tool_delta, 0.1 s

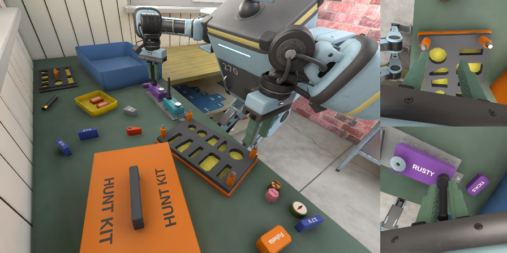R -141 331 772, 0 100 0, -95 0 32, 17. L 187 283 336, 1 100 0, -83 0 -56, 45. Base. Camera 419, 4 62 78, 100 -7 0

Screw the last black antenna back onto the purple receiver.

R500500500500500500484 B500500500
